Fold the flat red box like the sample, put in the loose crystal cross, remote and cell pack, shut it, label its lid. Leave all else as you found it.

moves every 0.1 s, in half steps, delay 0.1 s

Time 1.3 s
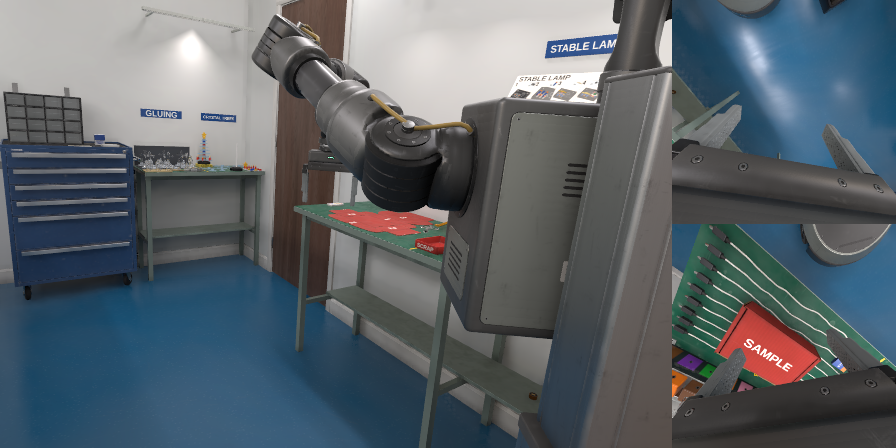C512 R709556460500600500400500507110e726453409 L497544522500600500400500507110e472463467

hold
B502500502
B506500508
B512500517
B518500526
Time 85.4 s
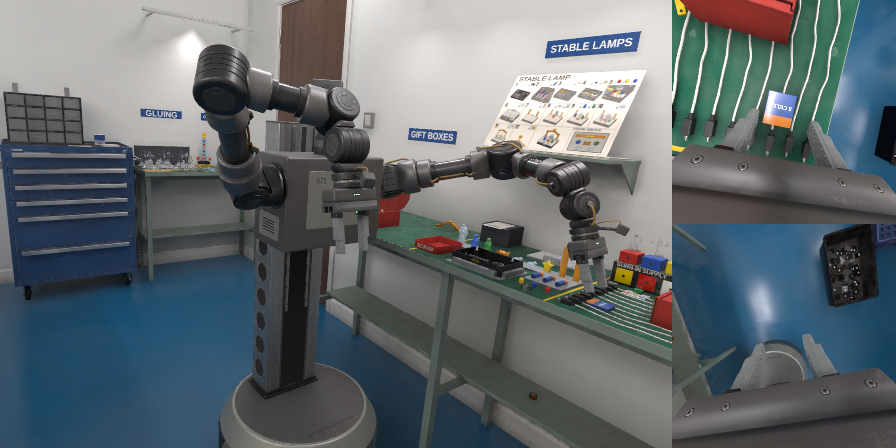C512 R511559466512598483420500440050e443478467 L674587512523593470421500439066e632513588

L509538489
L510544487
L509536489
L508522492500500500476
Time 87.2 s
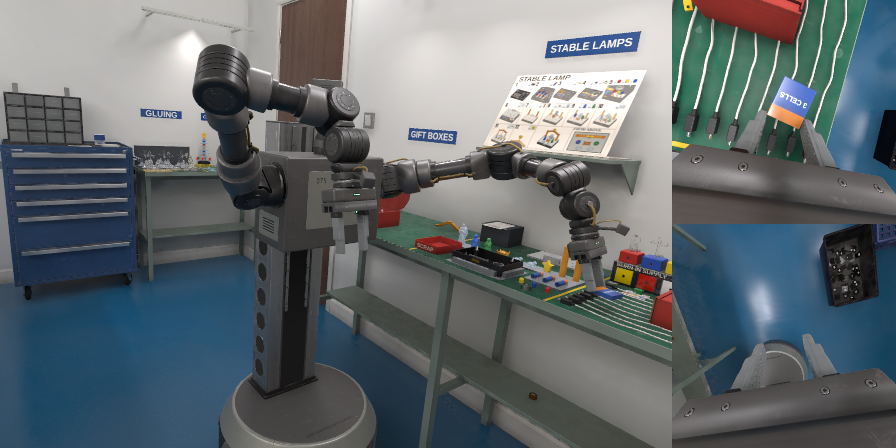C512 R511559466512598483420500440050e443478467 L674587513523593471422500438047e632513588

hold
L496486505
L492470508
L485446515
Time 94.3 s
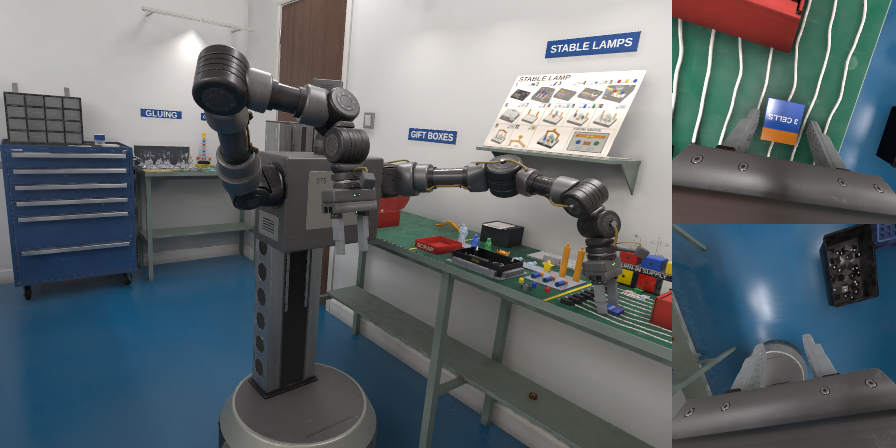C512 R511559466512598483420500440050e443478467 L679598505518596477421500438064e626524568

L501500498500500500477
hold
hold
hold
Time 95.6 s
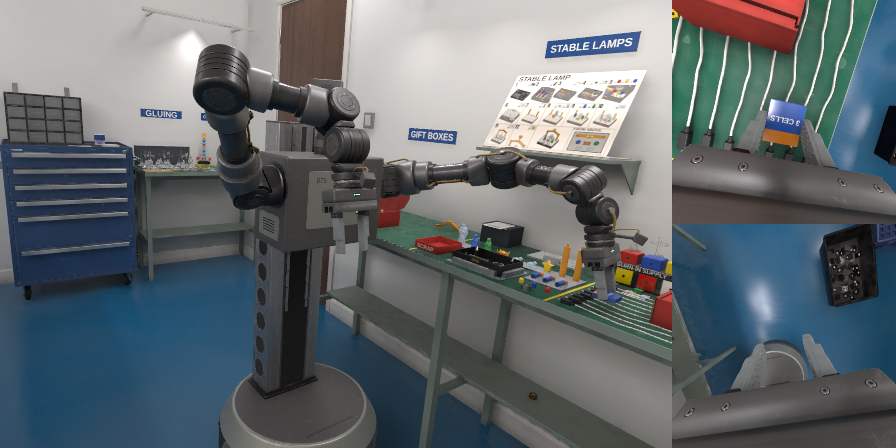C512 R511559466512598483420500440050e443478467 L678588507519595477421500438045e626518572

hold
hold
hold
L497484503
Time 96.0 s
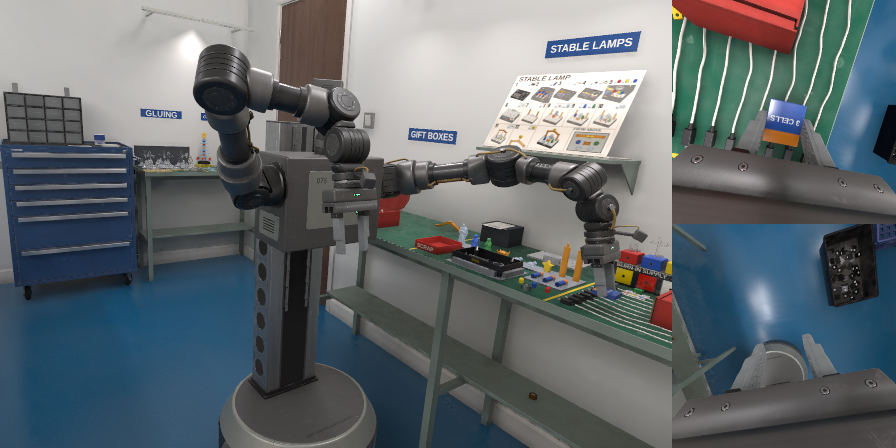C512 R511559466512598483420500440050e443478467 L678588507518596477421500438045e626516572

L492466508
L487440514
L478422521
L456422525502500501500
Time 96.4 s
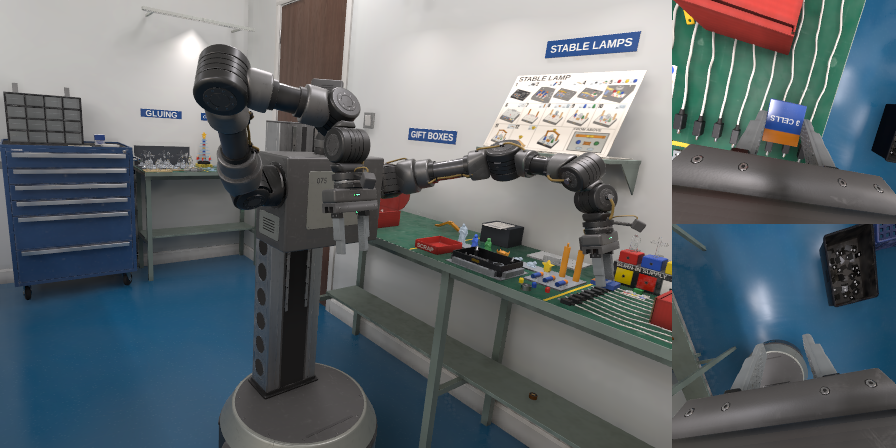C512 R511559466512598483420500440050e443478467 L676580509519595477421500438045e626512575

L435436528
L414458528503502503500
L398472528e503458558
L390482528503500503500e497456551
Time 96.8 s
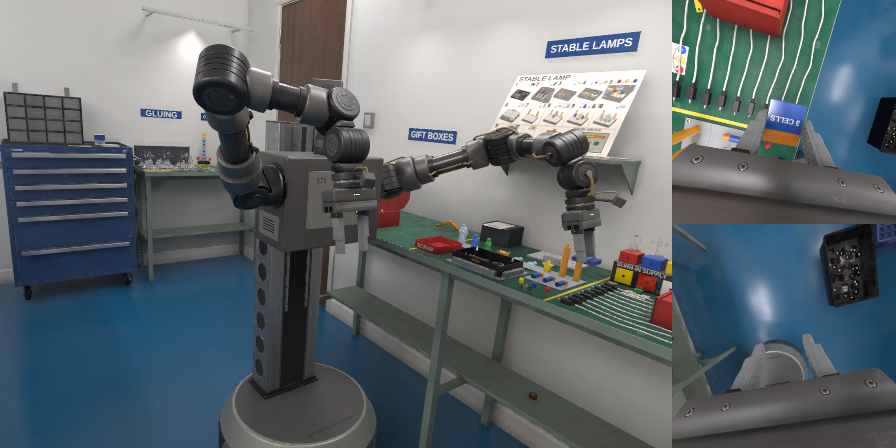C512 R511559466512598483420500440050e443478467 L662568514518596478421500439045e627502585

L387484529503500503500e491454542
L385484528505502504500e488460532
L387486529e481458522
L388486527505500504500e478456516
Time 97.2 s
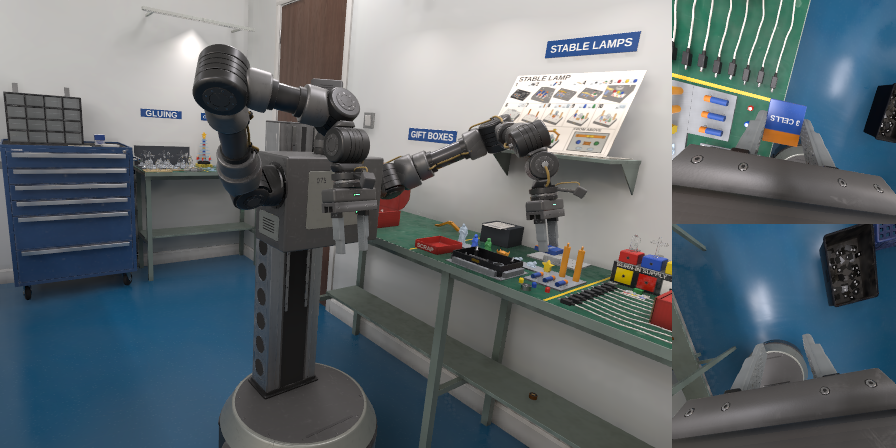C512 R511559466512598483420500440050e443478467 L639565520516596479421501439045e626494595

L388486527505500504500e476460509
L385484528e476464505
L388484527503502503500e468456503
L390486526505502504500e463454499
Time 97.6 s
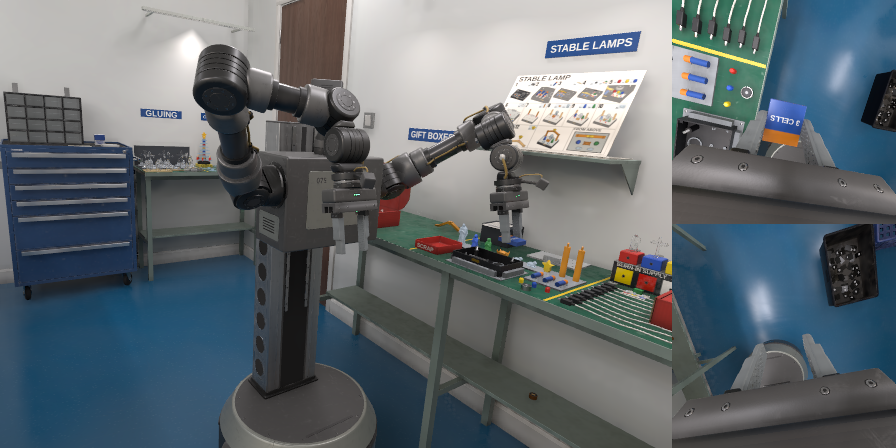C512 R511559466512598483420500440050e443478467 L617561526515597481420501439045e622486598

L400488524e467462495
L422490518503500503500
L449492513
L475498507
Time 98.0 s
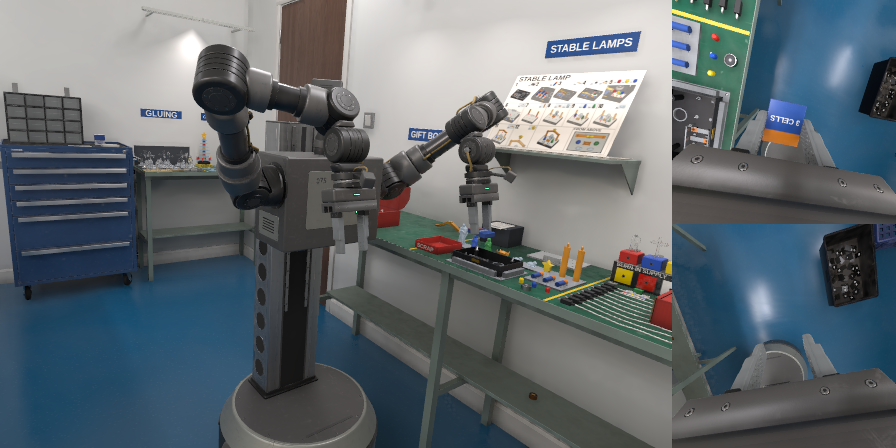C512 R511559466512598483420500440050e443478467 L599559530514598483420501440045e615478597

hold
hold
hold
hold
B497500503
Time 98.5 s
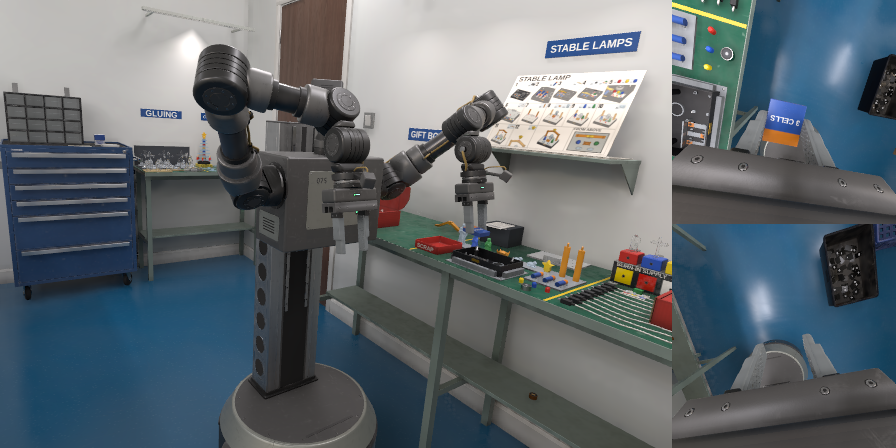C512 R511559466512598483420500440050e443478467 L597559530513598483420500440045e614477597

B489500512
L499500502 B477500525
R499496506 L499498508 B464499536
R499494508 B452499545
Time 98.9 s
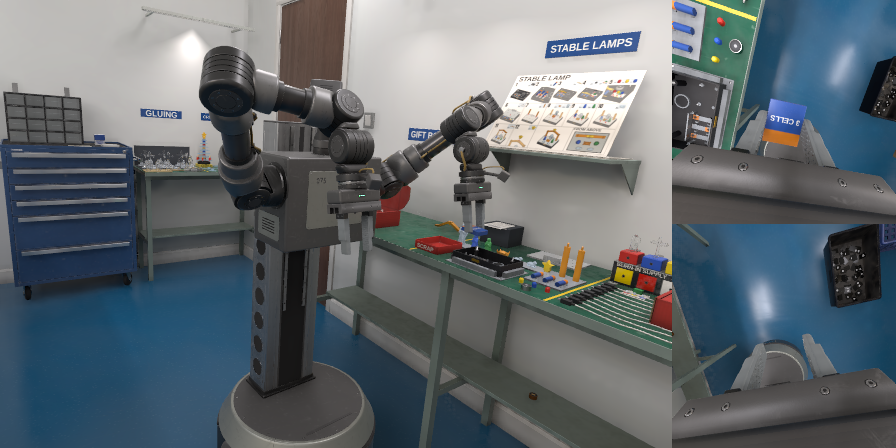C512 R515559470513598484423500436050e446478468 L597559538513598484423500436045e611477606

R498496505 B443498555
L497496503 B437497564
R499498502 B434497570
R501498503 B433497571
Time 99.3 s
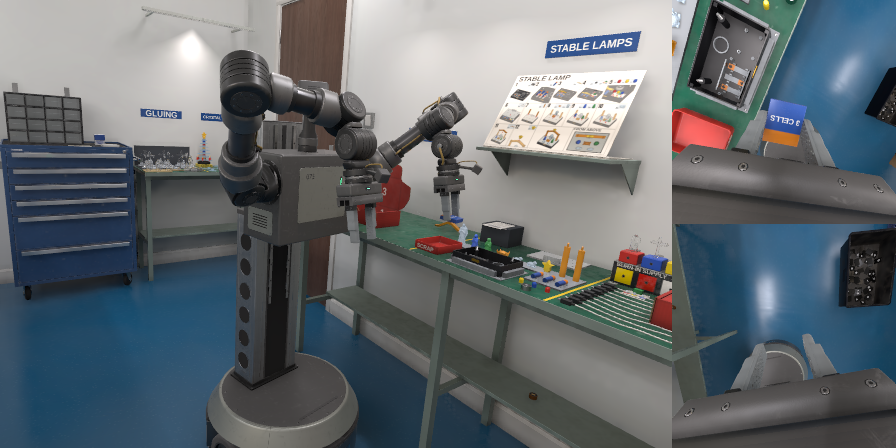C512 R519559494516598486434500425050e452478480 L589559575516598486434500425045e593477644

B434497572
B437497570
B442497564
B452498553
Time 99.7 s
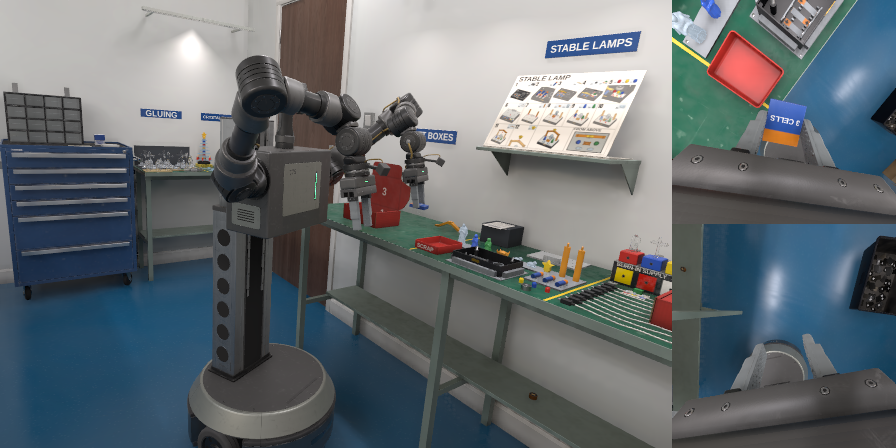C512 R520559524518598490451500413050e457478497 L572559617519598490451500413045e561477685

B463499541
R502504495 B474500529
B487500515
R501502494 L503502493 B497500509
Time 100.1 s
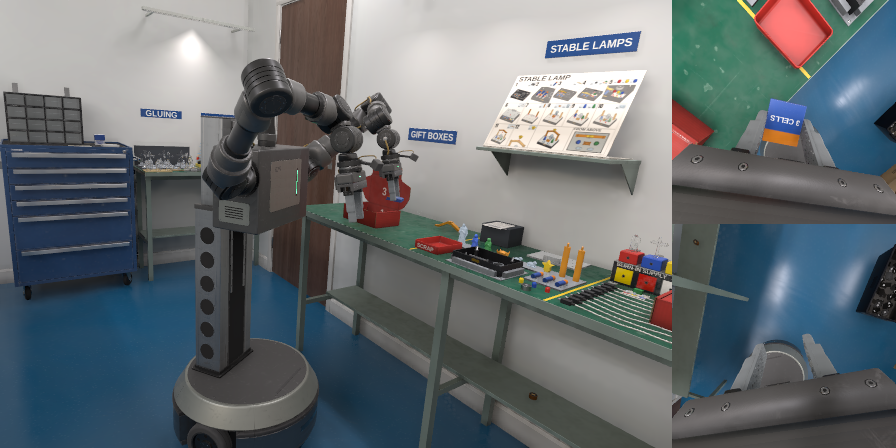C512 R517558540519598491462500408050e458478506 L558558640520598492462500408045e538477706

B501500513
B501500524
R501500503 L500500504 B501500535
B501500543
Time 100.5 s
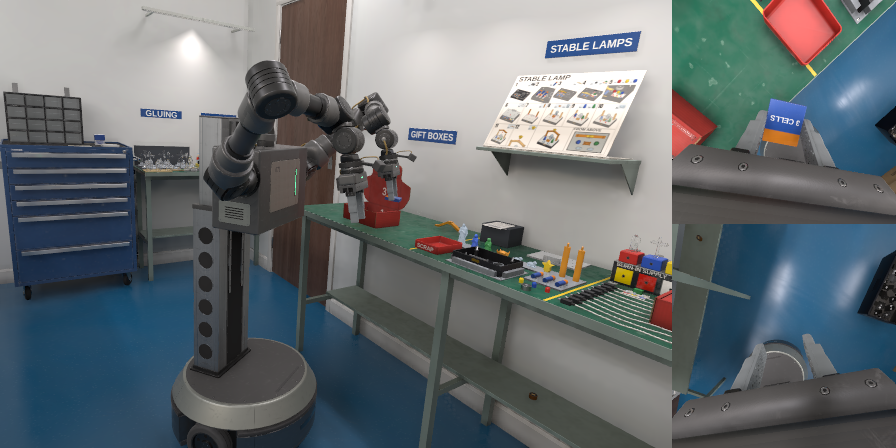C512 R519559543519598493465500406050e461478507 L557559644520598493466500406045e535477710

R500500504 B501500553
B501500560
R502500501 L500500500 B502500567
L498500504 B502500573
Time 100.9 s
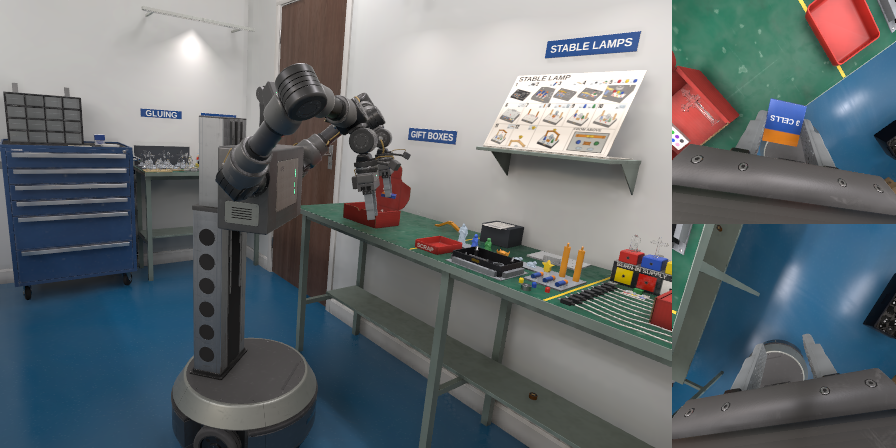C512 R530559555520598495477500403050e480478514 L555559660521598495477500403045e524477724

B502500578
B502500583
B502500585
B502500585
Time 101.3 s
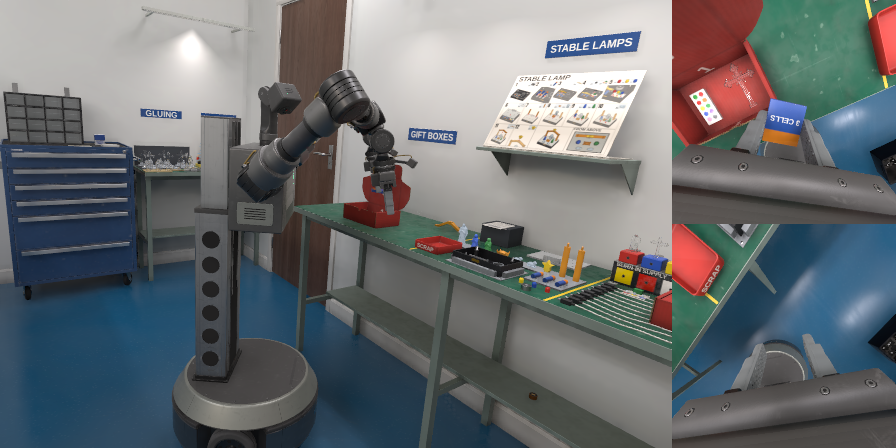C512 R545559579521598499498500400050e506478528 L547559686521598500498500400045e503477743

B502500587
B502500585
B502500584
B502500580
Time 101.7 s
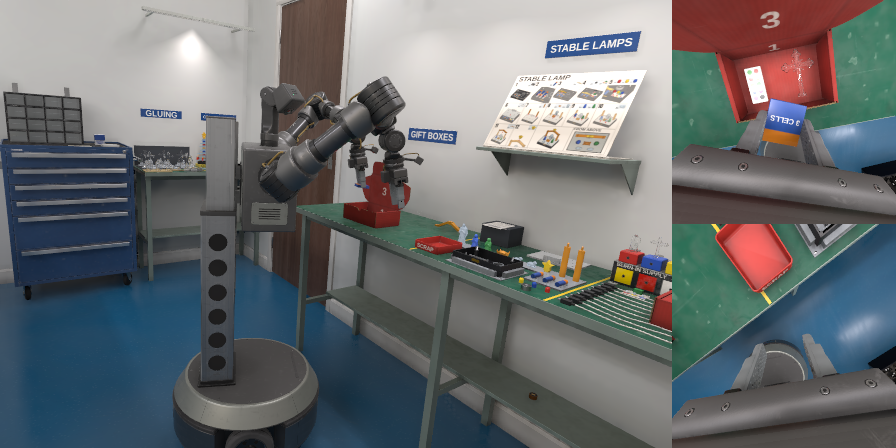C512 R557559612520598505525500403050e530478549 L530559716521598505525500403045e475477758

B502500574
B502500569
B501500560
L501498498 B501500553
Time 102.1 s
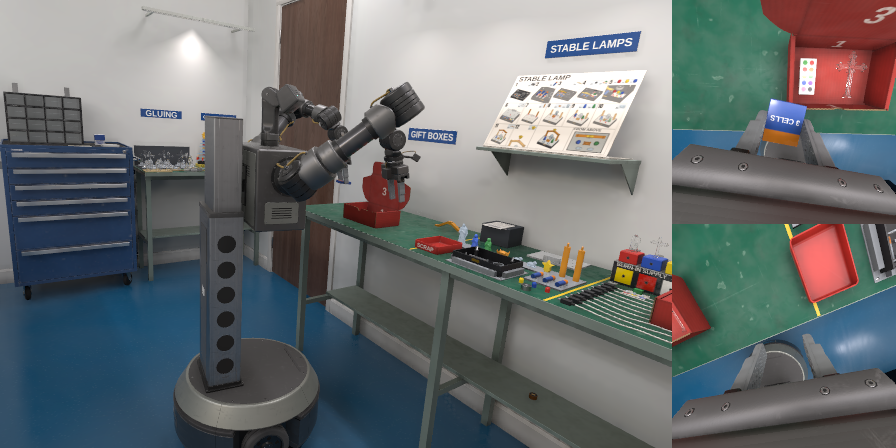C512 R559559640519598509545500411050e546478573 L511559736519598509545500411045e449477765

B501500543
R499500497 B501500535
L503500499 B501500524
R502500496 B501500514
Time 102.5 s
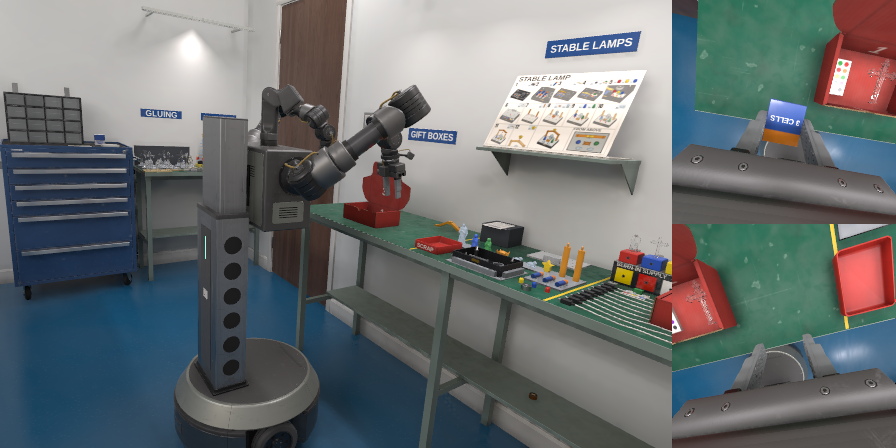C512 R558558656518598511555500417050e554478589 L498559745518598512555500417045e432477767

L502500496
R502500496
hold
hold
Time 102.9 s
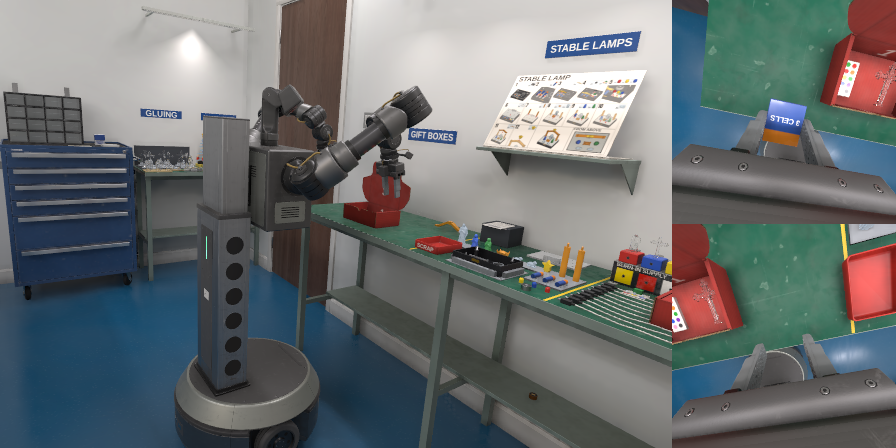C512 R557559660517598512558500419050e555478592 L495559747517598512558500419045e429477767

hold
L513504490
L531510479501500498500
L555518463
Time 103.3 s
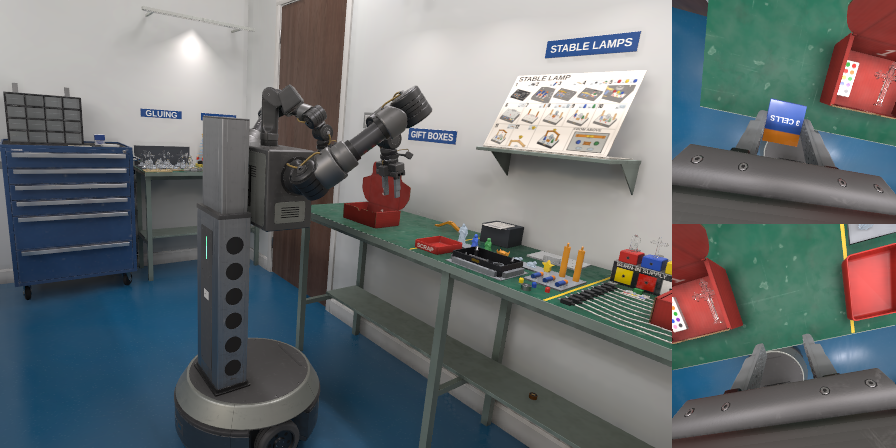C512 R557559660517598512558500419050e555478592 L495559747517598512558500419045e430477766

L574524451502500496500
L584530443504498495500
L585530441e593510447
L587530440502500495500e591512442
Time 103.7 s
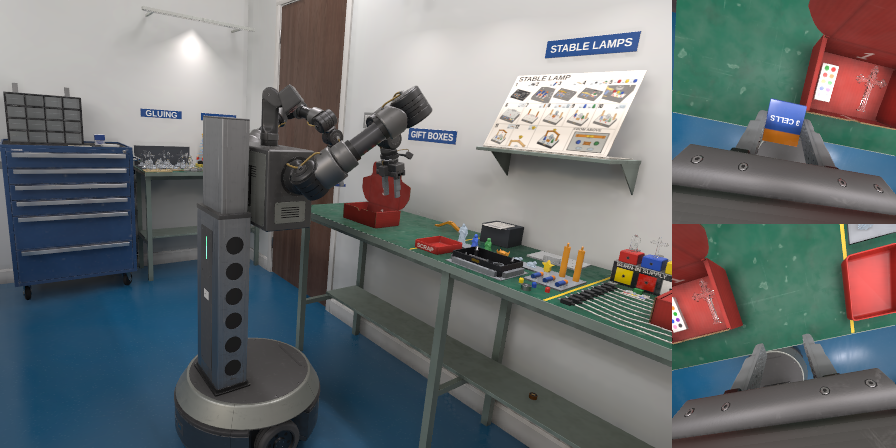C512 R557559660517598512558500419050e555478592 L509564738519597514559500419045e446479760

L587530440502500495500
L587530442502498495500
L587532442
L577540449502500495500
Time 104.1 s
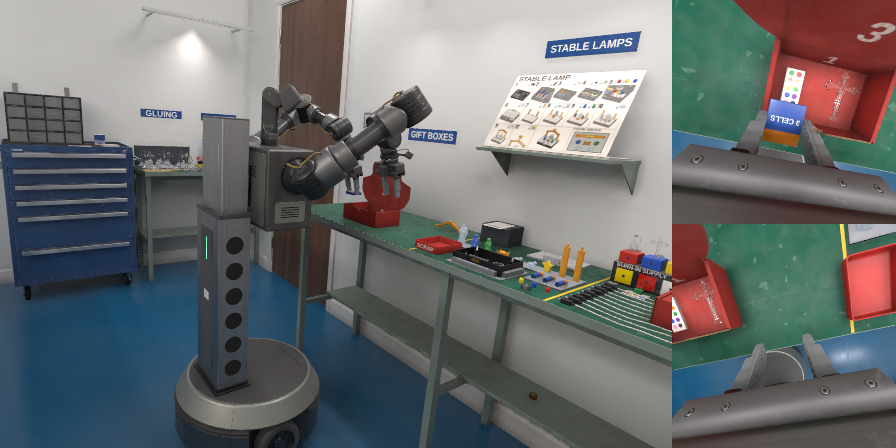C512 R557559660517598512558500419050e555478592 L525569727521596516559500419045e464482748

L562550457
L540570474502500496500
L518584488e539550491
L503586499e530548502
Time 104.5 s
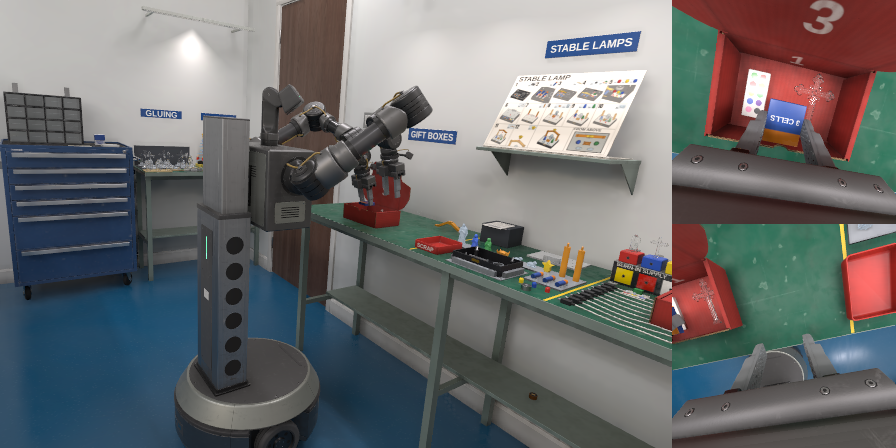C512 R557559660517598512558500419050e555478592 L540580717523596517559500420045e478491738

L499570502
L499546502
L498528499500500500510
L498512499500500500508
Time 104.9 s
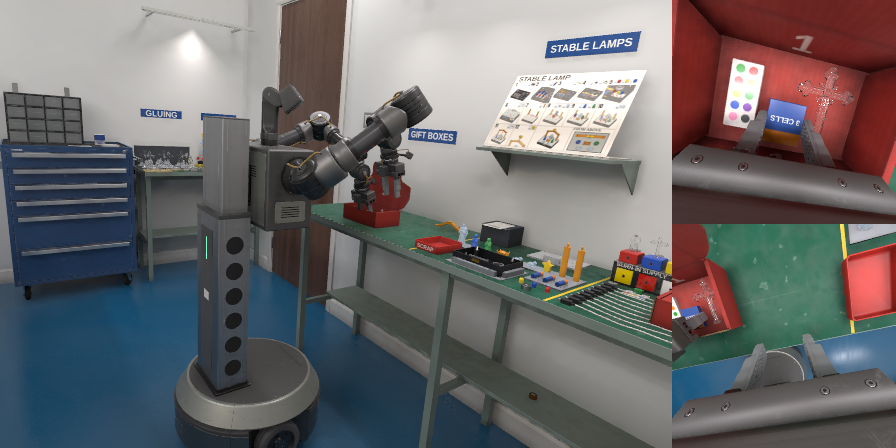C512 R557559660517598512558500419050e555478592 L541594717523596517560500420045e483499739

hold
hold
L500496500
L500486500
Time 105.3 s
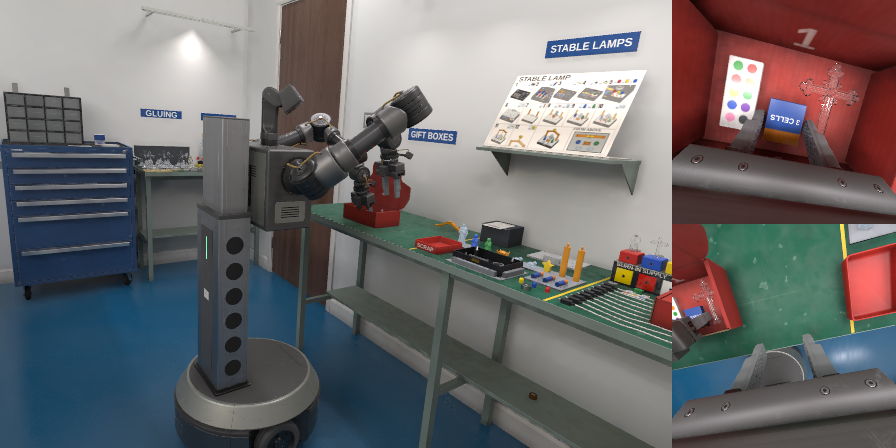C512 R557559660517598512558500419050e555478592 L540597717523596517560500420053e483500739

L500468500
L500440500
L499416502500500500460
L496402509498500499460
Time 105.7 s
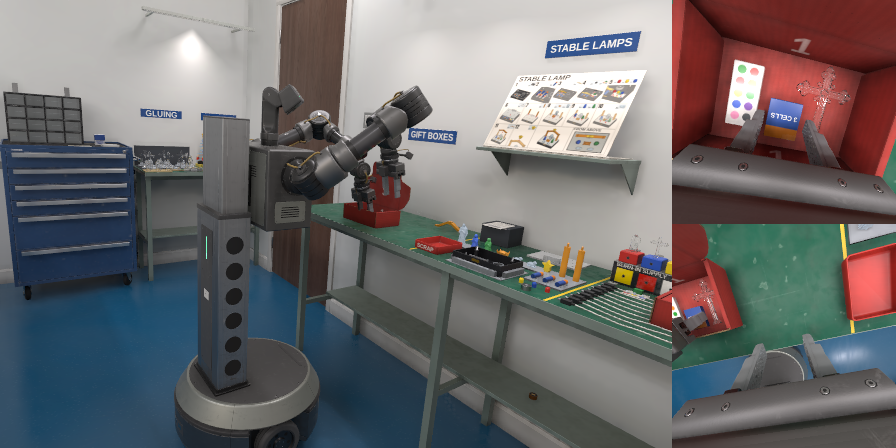C512 R557559660517598512558500419050e555478592 L541591717523596517559500420053e481496739

L495398515496500498460e455440504
L492398529494502499460e445442515
R499500502500500500460 L488402538492502499500e442450523
R503506514502500501460 L486402546490502498500
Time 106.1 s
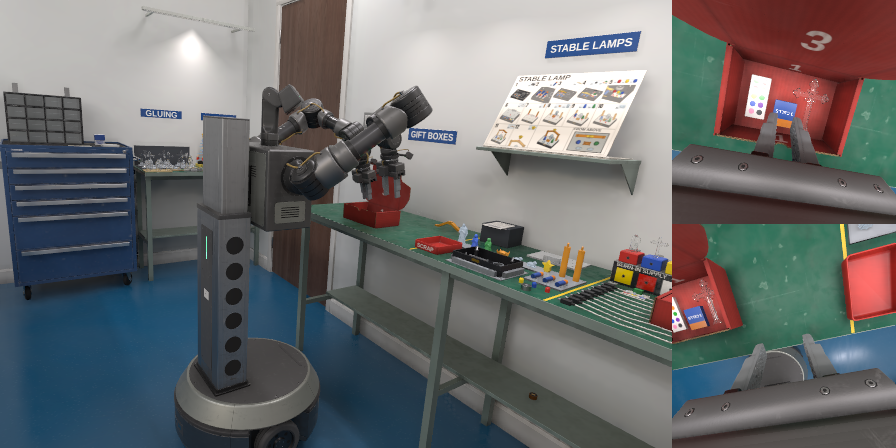C512 R557559660517598512558500419050e555478592 L540573719524596516559498420019e472485740

R503516532504498502460 L491404546489502500500
R507532560507496505500 L501404542489502500500
R510544581511496509500 L512404538490502498500
R512552597513496510460 L524404535490502498500
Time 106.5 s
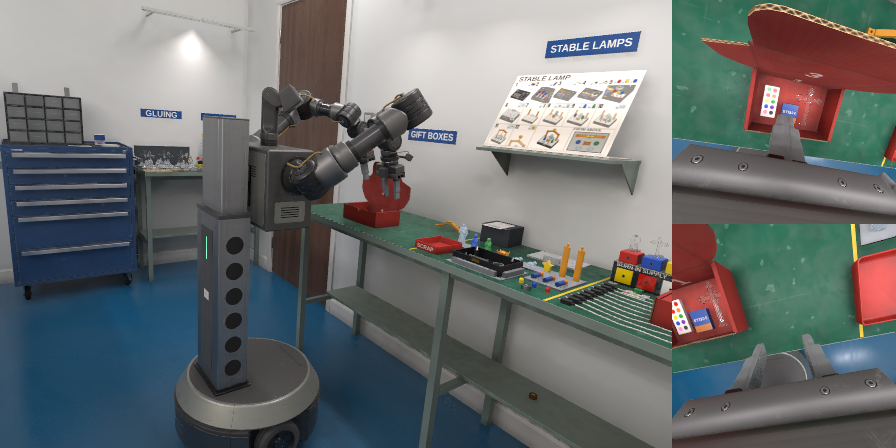C512 R558561664516598514559502419049e557481596 L538553728525596509558492419000e461477745

R508554602516496509472 L535412535490502498500
R496554599514496508500 L546432535490502498500
R486552588514496508500e513542560 L554454537492502499500
R478540565510496507500 L547478532494502499500
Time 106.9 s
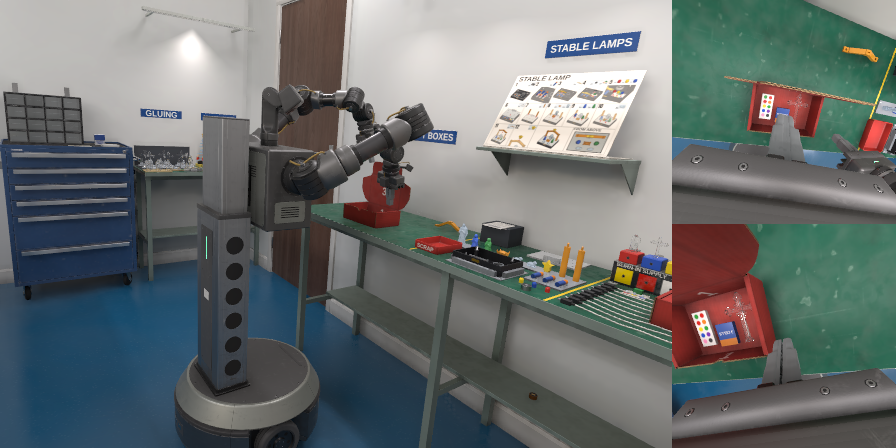C512 R560571683509597522561513421000e562491610 L543534735527596501557485419000e461473739

R480526541508498506500 L536492522496502498500
R487510520505498502500 L519498512
R492502508
hold
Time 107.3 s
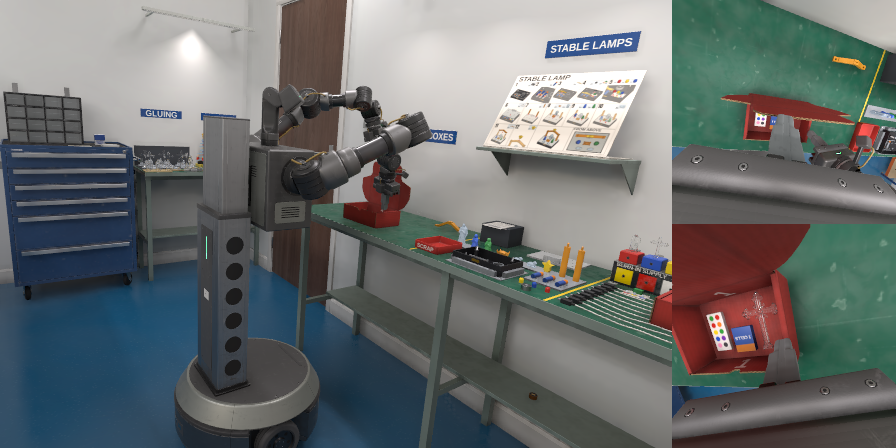C512 R556579695504596528561520424000e563495617 L552530741527596496555481419000e469476733

hold
hold
hold
R503508499 L500508500
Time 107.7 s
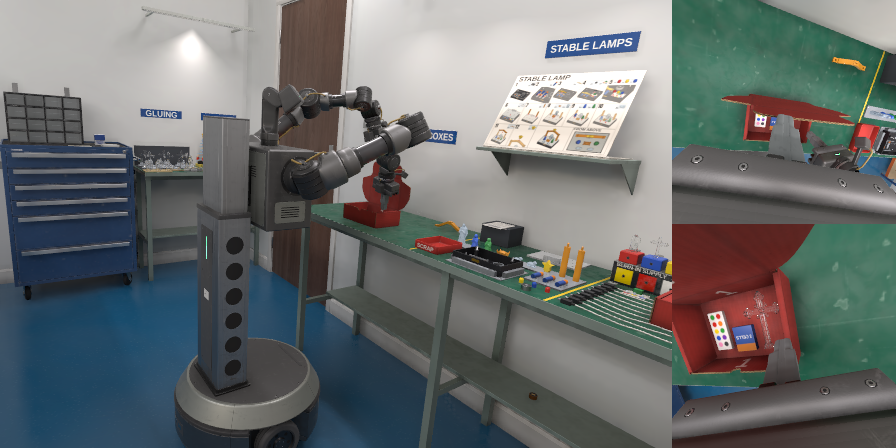C512 R555579696504596529562520424000e563496617 L552530741528596497555481419000e469476733

R504516502 L500514500500498500500
R504522502 L499520502
R504520502 L499518502500498500500
L495514498
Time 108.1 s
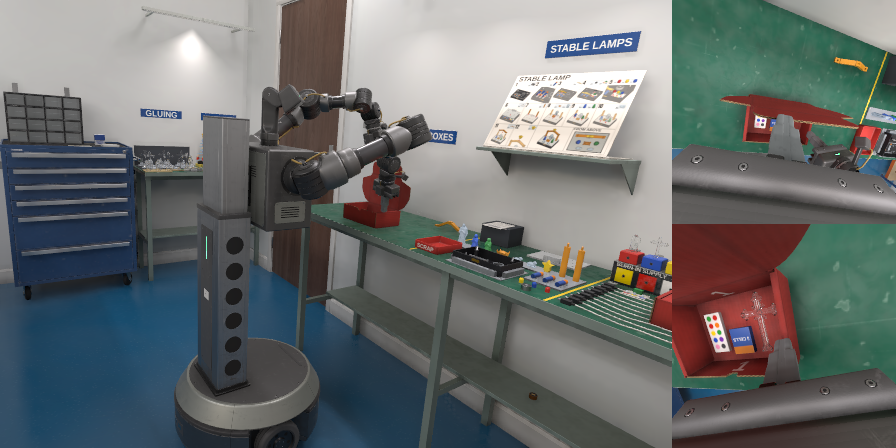C512 R556581696504596529562520424000e564497617 L552533741528596497556481419000e469477735

R502514501 L492510492
L489510491
L488512488
L482516486
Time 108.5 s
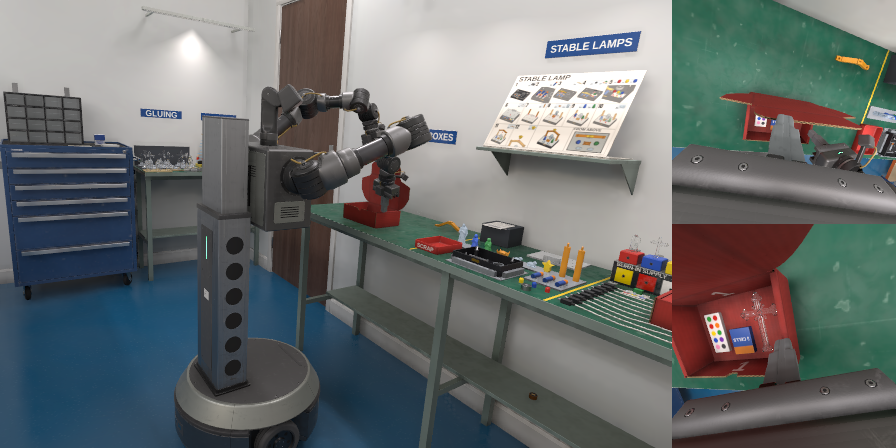C512 R556581696504596529562521424000e564498617 L549533740528596497556481419000e466476737

L478520481
L473528477
L471538476
L473550477e478508534
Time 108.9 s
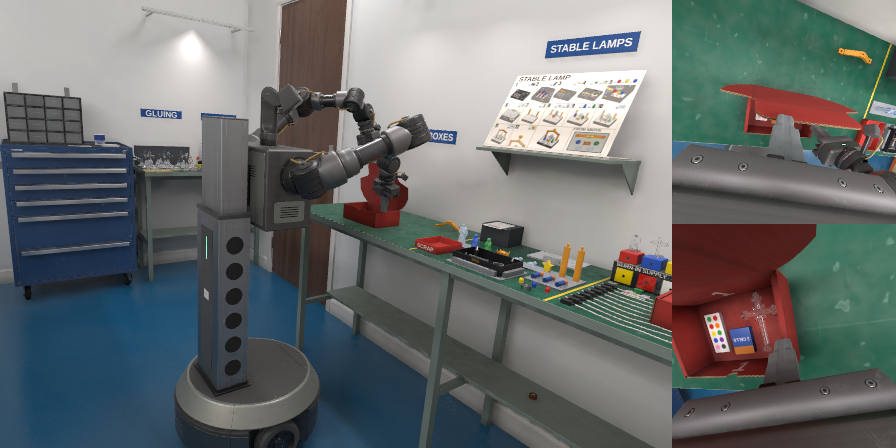C512 R556581696504595530562521424000e564498617 L543534735529596498556481419000e462475742

L476562481
L484568486
L488560488
L486554487
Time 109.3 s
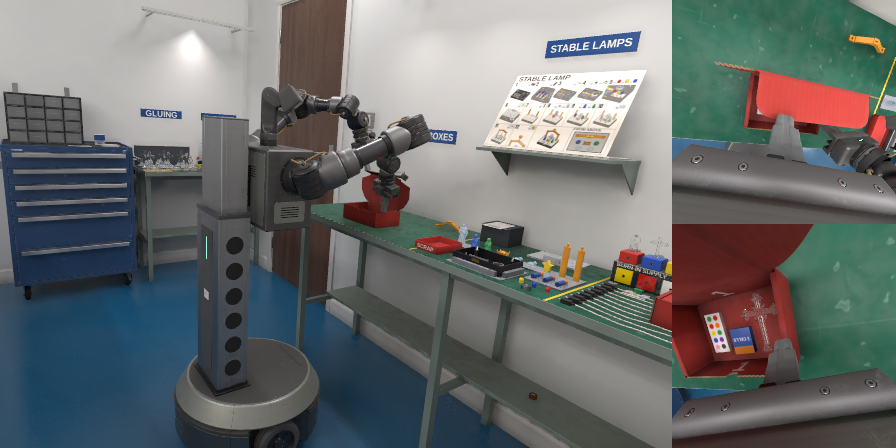C512 R556581696504596529562521424000e564498617 L538544732528596497556481419000e458477749

L485546485
L494540493
L506534501
L512530507
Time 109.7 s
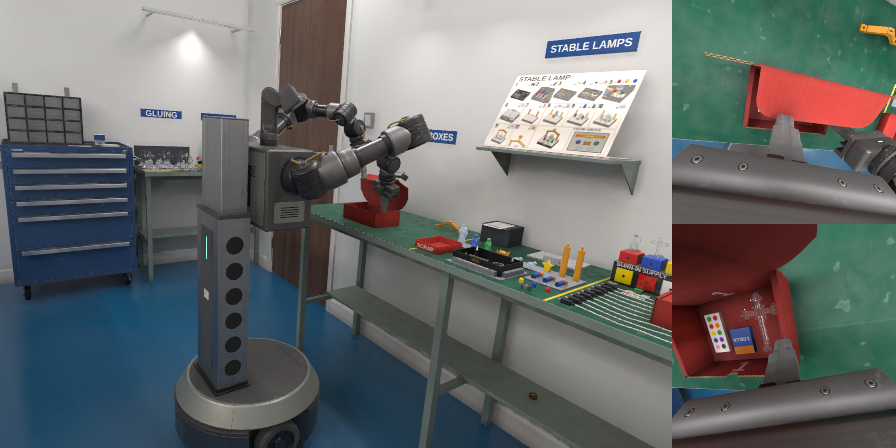C512 R556581696504596529562521424000e564498617 L536552730528596497556481419000e458481753

R504514500 L514526508
R506508501498496499500 L507516505500506500500
R508500501499490497500 L496502500503512499500
R513488501500480496500 L480490496504524500500
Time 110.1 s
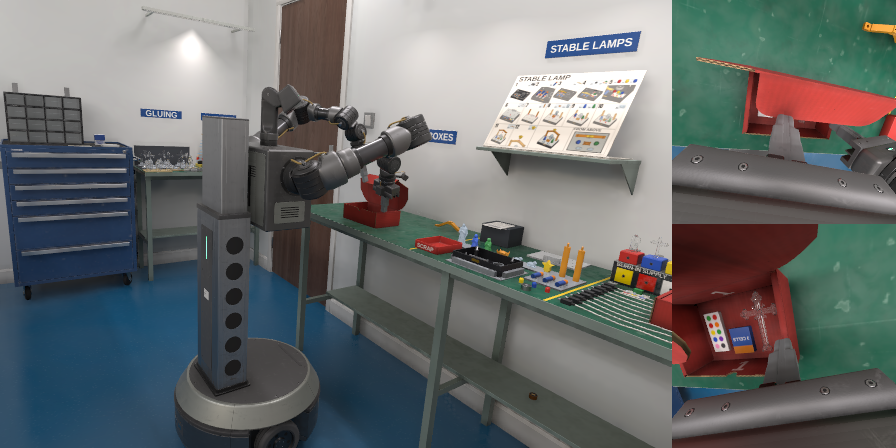C512 R556581696503596529563520425000e564498617 L537556730528596497554481418000e459483754

R517472501501472494500 L467482495504532500500
R518458499501466494500 L459476493504538500500
R515454500501462494534 L458474497505540498534
R516454498501462494500 L466476507507540499500
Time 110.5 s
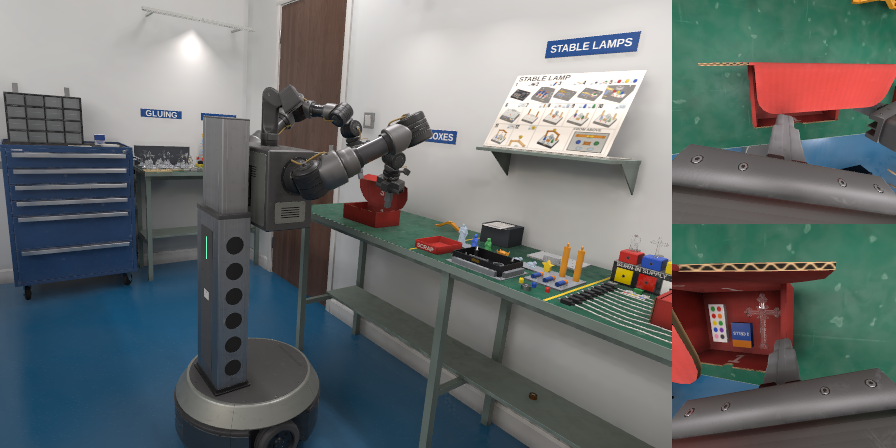C512 R559575696501596529578518439000e563495615 L531552729528596494534484407000e454480756

R519456495501462494500e484468486 L474480519507540499500e464482508
R522456490499462493500e484468486 L482482531507542499500
R520456489499462493500e486472487 L486482542505542498500
R516458489501464494500 L488484547505540498500
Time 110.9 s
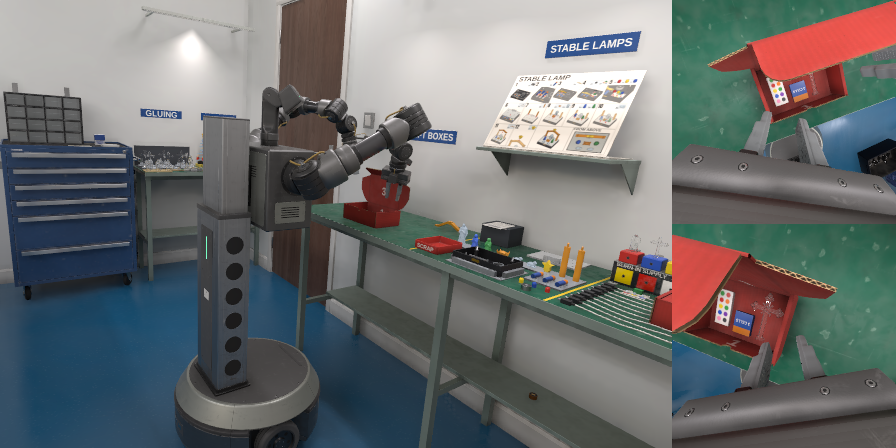C512 R563567695498596529590514460034e560489612 L526548733527596491509488401034e446477758

R518458488501464494500 L490486548505540498500
R520458489501462494500 L489484545507540499500
R519458486499462493500 L492484544507540499500
R518458488499462493500 L496488544507540499500
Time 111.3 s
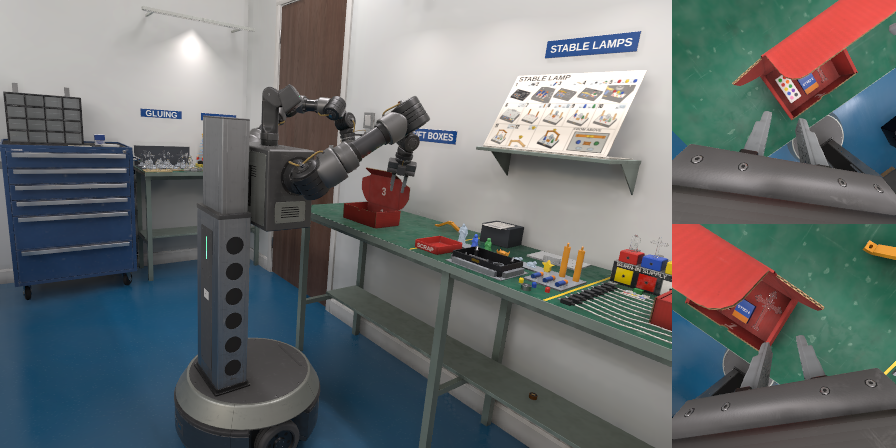C512 R567557692494596529599510488034e558484610 L523544743525596487477493403034e442476760

R518456488499462493500 L503494543507542499500
R519458491501462494500 L515500539507542499500
R520462494501462494500 L526508535508542497500
R523474501501464494500 L534512532506540496500
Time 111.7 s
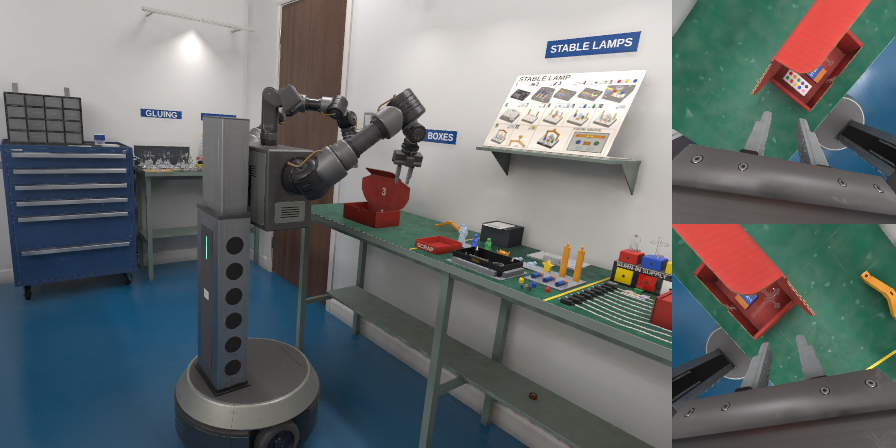C512 R570549690492596527599505512034e554479610 L524543751522596485453497412034e443475759

R526482511499462493500 L537514531505540498500e547516481
R529496524499462493500 L535514530507540499500e552520481
R529504533501462492500e490512557 L534514528507536499500e550520480
R529510533501464494500 L525510522505528498500e538516484
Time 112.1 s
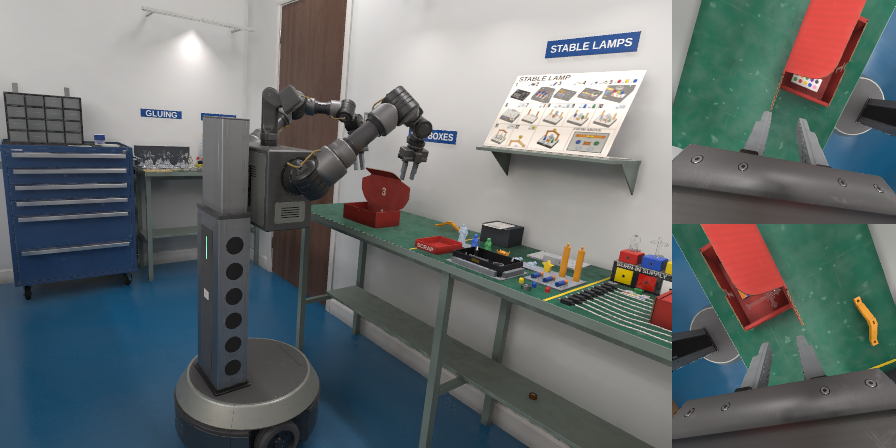C512 R575545692489597524593501538034e550477617 L531546757519597483430501428034e452478755

R527508529501468494500 L518506514503518499500e526512490
R520506524500476496500 L508502506503510499500e513506495
R512502516500484496500
R506502507501492498500 L498500499
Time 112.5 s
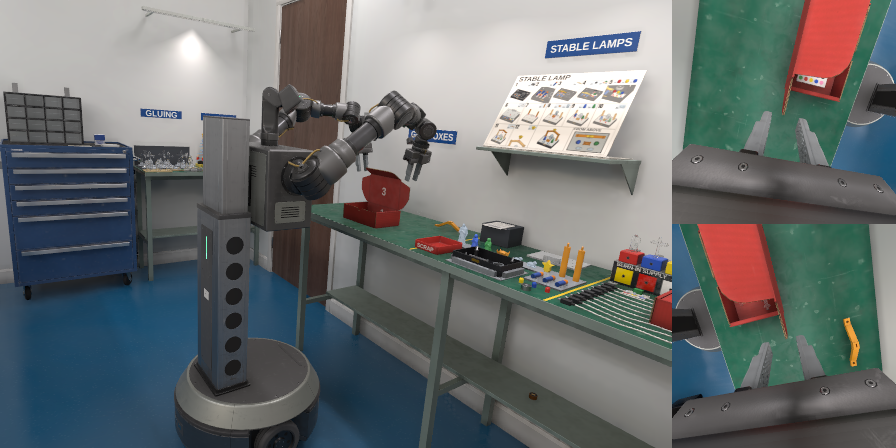C512 R581547699488597521581497558034e548480628 L535547761517597483420504440034e458480752

hold
hold
hold
hold
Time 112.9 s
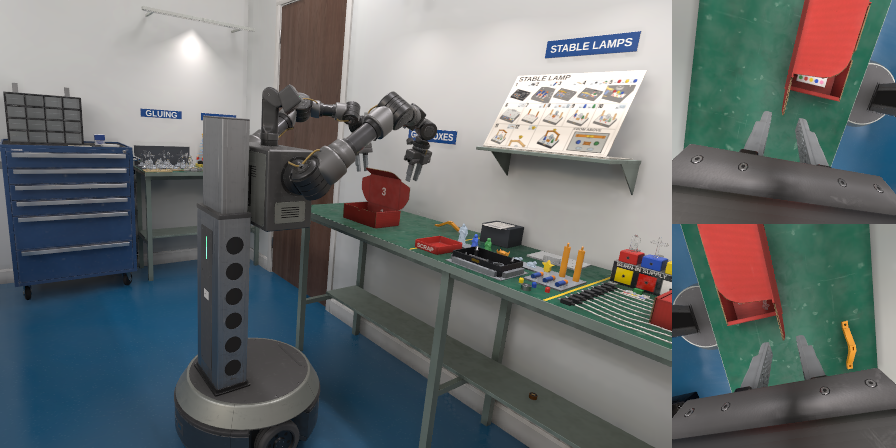C512 R582547699488597522580497560034e547481629 L535547761517597483420504440034e458480753

hold
R504500500496502505500 L508502506495502507500
R507504503492504509496 L518504510491504511496
R502526510 L521524503
R497548512497502503486 L514546493497500503486
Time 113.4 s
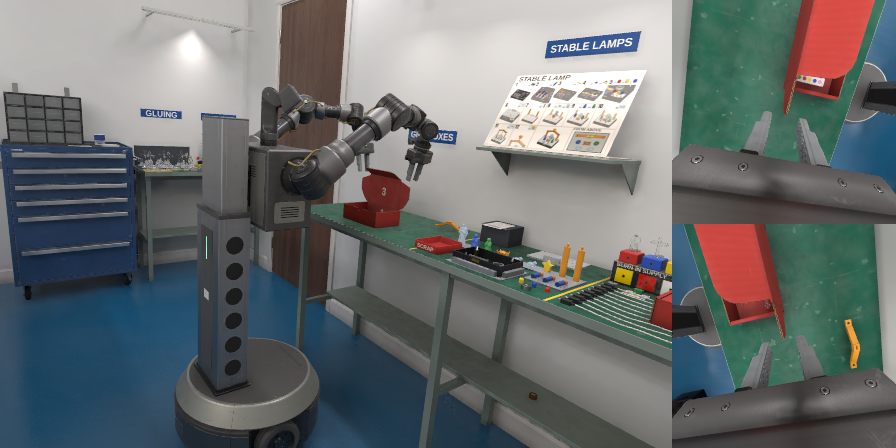C512 R582548700485597518581502559034e546482633 L537548762513597479419498441034e463482749

R490552509 L506554487
R488544508500500500500 L503546488
R494528504 L501528492
L502510496
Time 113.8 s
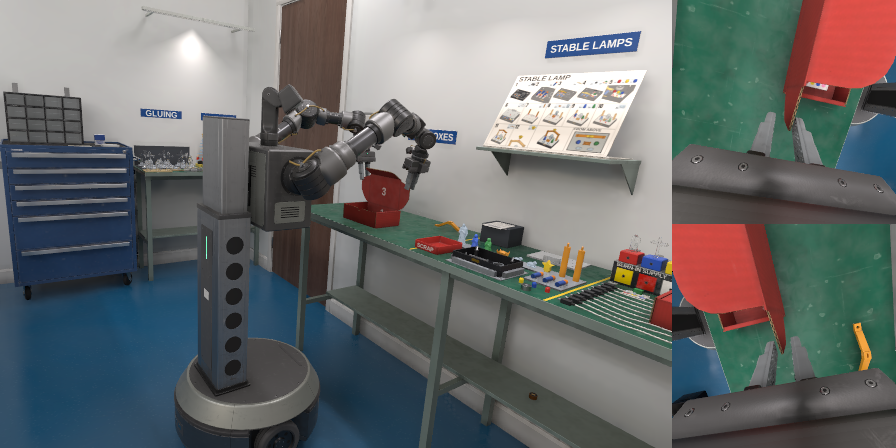C512 R581557701484597518581503559020e549486634 L538557760512597479420497441025e466487752

R500500500
R498498499500500500480 L498498499500500500480
hold
hold
